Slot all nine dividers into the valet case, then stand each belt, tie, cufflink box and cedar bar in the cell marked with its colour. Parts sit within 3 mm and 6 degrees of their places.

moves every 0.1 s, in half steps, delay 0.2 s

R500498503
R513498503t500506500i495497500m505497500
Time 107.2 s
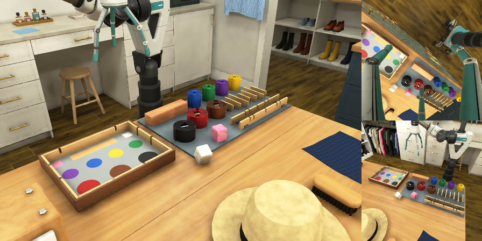C529 R450574496500600500563500577175t500404700i583548700m417548700e367514526

R533498504t500512500i490494500m510494500
R550498505t500512500i490494500m510494500
R556500505t500511500i491495500m509495500
R543498504t500511500i490495500m510495500
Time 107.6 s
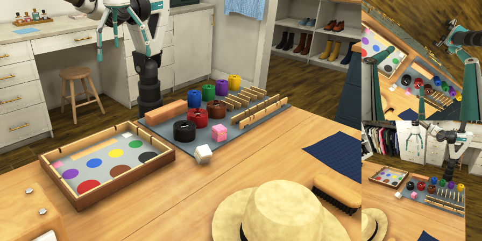C529 R453575496500600500563500577160t500413700i575543700m425543700e369513525

R523498503t500511500i491495500m509495500
Rt500511500i491495500m509495500
Rt500511500i491494500m509494500
Rt500511500i491494500m509494500
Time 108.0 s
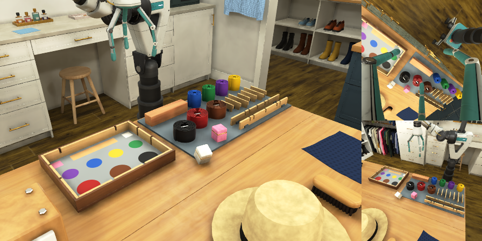C529 R460575497499600500563500577133t500428700i563537700m437537700e375509522

Rt500511500i490494500m510494500
Rt500511500i490495500m510495500
R501496506t500511500i490495500m510495500
R501494506t500512500i490494500m510494500
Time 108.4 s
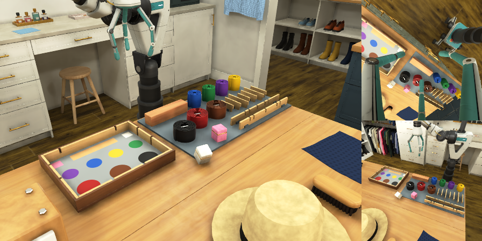C529 R460575496500600500563500577105t500442700i551529700m449529700e375509522

R501494506t500512500i490494500m510494500
Rt500512500i490494500m510494500
Rt500512500i490494500m510494500
Rt500512500i489494500m511494500
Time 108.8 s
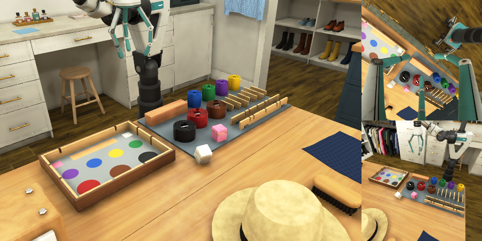C529 R460574497500600500563500577075t500458700i539522700m461522700e375509522

Rt500513500i489494500m511494500
Rt500513500i489494500m511494500 B500499500
Rt500506500i489493500m511493500 B501493503
Rt500505500i495497500m505497500 B503482507
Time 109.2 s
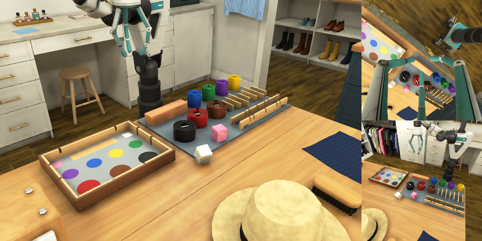C529 R460574497500600500563500577043t500475700i525515700m475515700e375509522

Ri495497500m505497500 B505468512
Rt500507498i495497498m505497498 B507457516
Rt500501500i498499500m502499500 B508450518
B509446520
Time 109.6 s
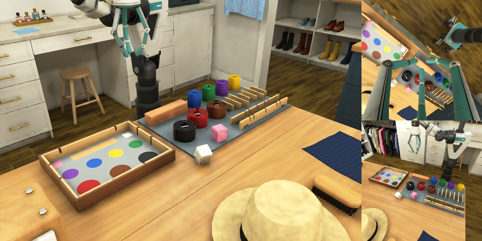C529 R460574490500600500561501579025t500482700i517510700m483510700e373510514

B509447520
Rt500499500 B509451519
B508459516
B506468513
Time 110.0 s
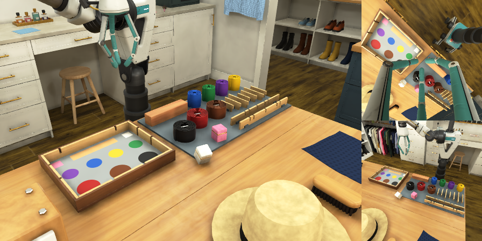C529 R454575467500600501556499583023t500482700i516509700m484509700e368510489

B503480508
B501492504
R504492514
hold
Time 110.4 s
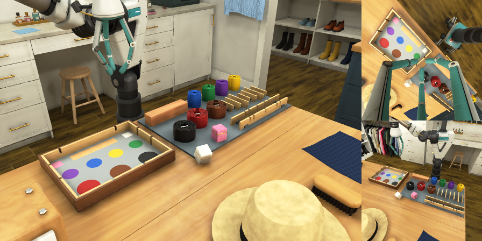C529 R453575456500600501554499584024t500482700i516509700m484509700e367508473

hold
hold
hold
hold
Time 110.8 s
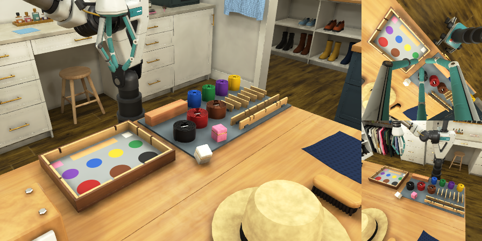C529 R455574459500600500553500585024t500482700i516509700m484509700e368508473

hold
hold
hold
hold
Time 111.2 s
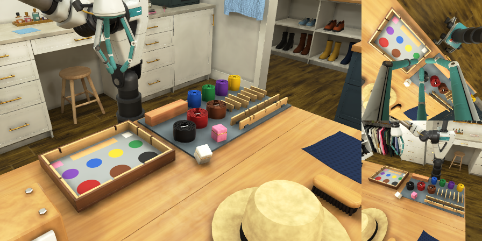C529 R454574457500600501553500584024t500482700i516509700m484509700e367509472

R500498503
R500500500501500498500
R500502497503500497500
R501504493505500494500
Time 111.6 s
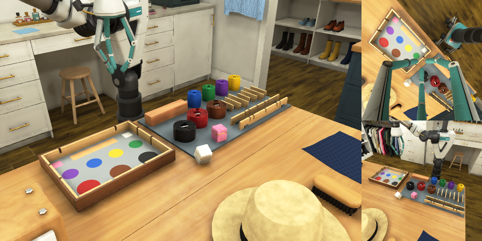C529 R454574457500600500553500584024t500482700i516509700m484509700e367509472

R502506488506500492500
R504512483509500489500
R505516478510498488500
R509520474513498485500e487572471
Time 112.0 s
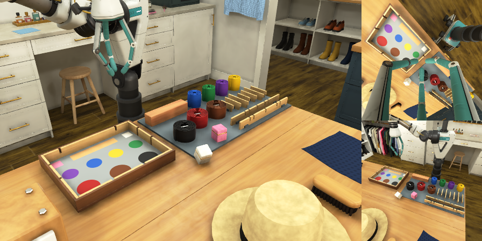C529 R455576455504600504553495584024t500482700i516509700m484509700e366512471

R513526472514496483500e490582468
R517534470517496483500e495590465
R523540472518494481500e500592466
R532544474519492480500e511598462
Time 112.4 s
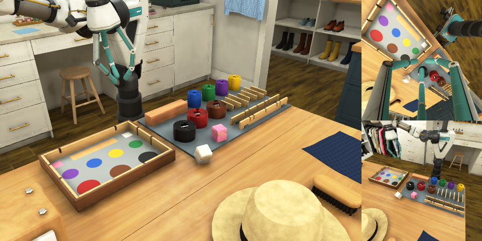C529 R457580450513598513551482584024t500482700i516509700m484509700e364523466

R543550476519488480500e523600459
R556556479519486480500e534602458
R570560485519482480500e550600458
R580562494519480480500e561600457
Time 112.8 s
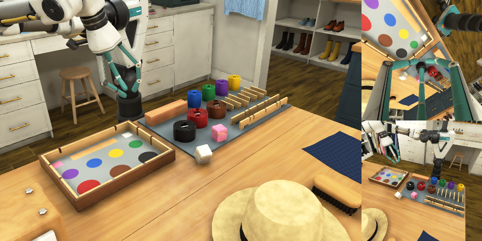C529 R464588446524594526543466584024t500482700i516509700m484509700e365541459

R593562504518476481500e574592460
R606560512515472481500e591584461
R620556524513470485500e605572464
R628552536510466485500e620564467
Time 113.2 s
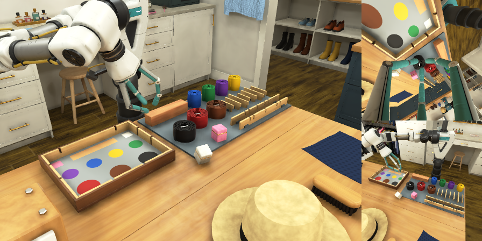C529 R479600446530586541527451583024t500482700i516509700m484509700e377560452

R635546547507464485500e631552473
R641538559503460487500e641538479
R643528569499458489500e648524487
R642520576495458491500e656504494
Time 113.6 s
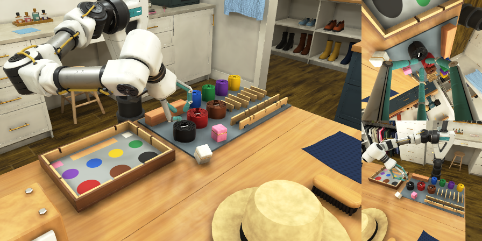C529 R502609453527580554503443582024t500482700i516509700m484509700e398572446

R638512580491458492500e654486502
R632504583487458494500e653474512
R626496583481458495500e650466522
R620492581477462497500e645454531
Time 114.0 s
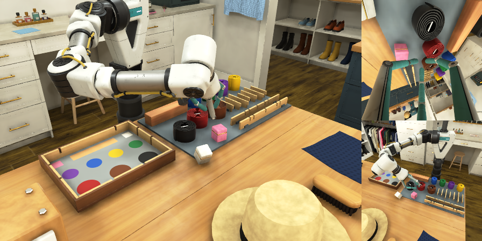C529 R527613467516580558478446581024t500482700i516509700m484509700e427574444

R614490579476468498500e636446539
R605486574473472498500e625442546
R596484569470474499500e615442553
R590480564468476497500e605440558
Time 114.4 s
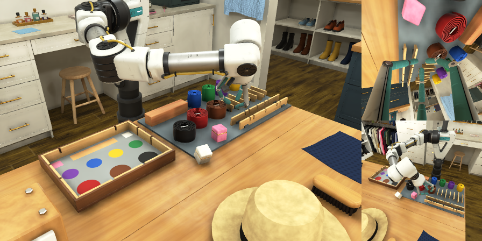C529 R548613480504587549458457580024t500482700i516509700m484509700e454566450

R581478559468480497500e595440560
R573474553468482497500e586440563
R566472546470484499500e576442565
R558470540471484497500e566448562
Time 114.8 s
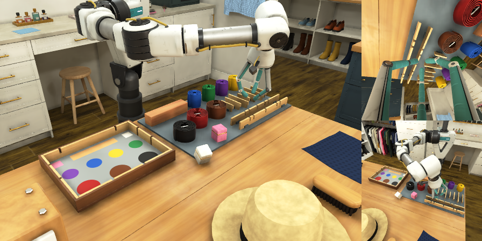C529 R562611489499594535447470580024t500482700i516509700m484509700e474555461

R552470535473486496500e554452557
R544472531474488497500e545458555
R538472526477490497500e540460552
R531476523480492496500
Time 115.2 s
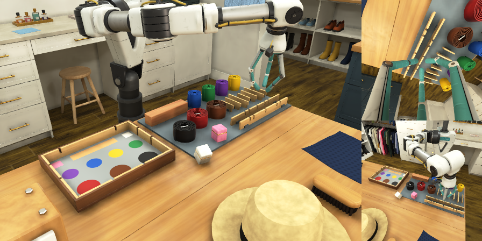C529 R573607495498598517439485578024t500482700i516509700m484509700e486545472

R524478518483494496500
R517482514487494497500
R512486510491496498500
hold
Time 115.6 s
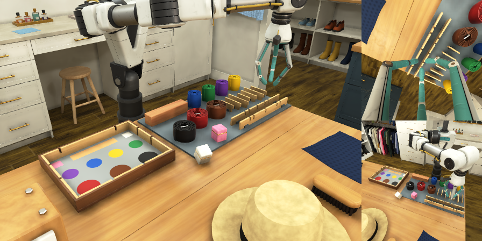C529 R580602499500600503434497575024t500482700i516509700m484509700e492538480

R502494504497500500500
hold
hold
hold
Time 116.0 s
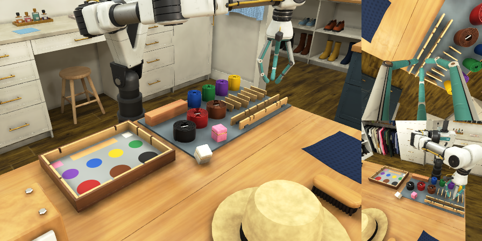C529 R581601499500600500433500574024t500482700i516509700m484509700e493536483

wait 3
R499500502
hold
hold
R497498503
hold
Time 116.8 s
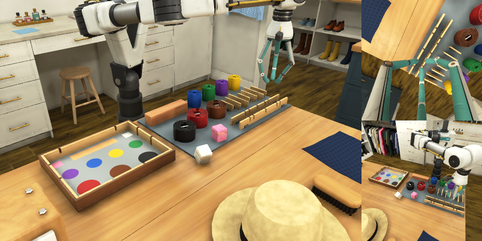C529 R581601499500600500433500574024t500482700i516509700m484509700e494536483

hold
R499520504
R499544504
R499574502
R499588502
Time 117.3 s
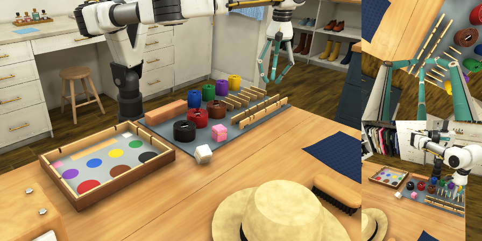C529 R581602499500600500433500574024t500482700i516509700m484509700e493537482

R499584502
R499566504
R499538504
hold
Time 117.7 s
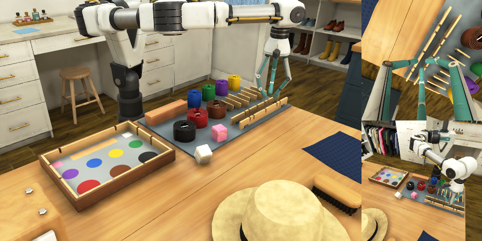C529 R581616499500600500433500574024t500482700i516509700m484509700e494544481

R499502502
hold
hold
hold
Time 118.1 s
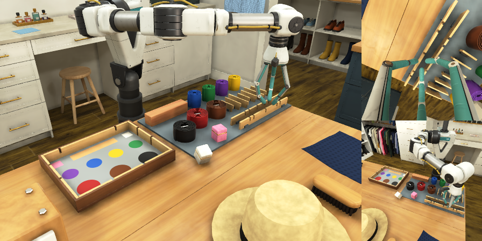C529 R581622499500600500433500574024t500482700i516509700m484509700e494547480

hold
R497510497
R495524491
R495536491
R498534496
R500522503
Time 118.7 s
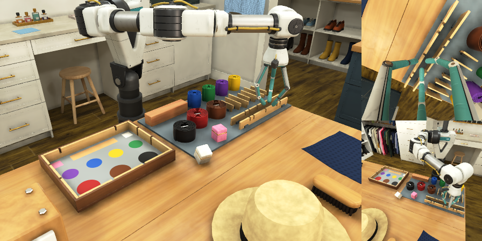C529 R581623498500600500433500574024t500482700i516509700m484509700e493548480

R499508504
hold
hold
hold
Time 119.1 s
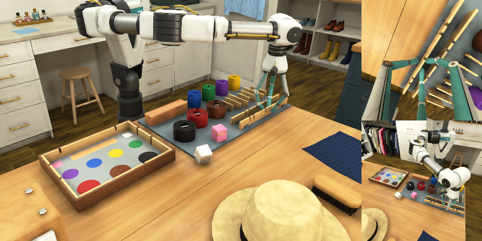C529 R581628497500600500433500574024t500482700i516509700m484509700e493550479

Rt500511500i496497500m504497500
Rt500513499
Rt500513498
Rt500514496i498499500m502499500
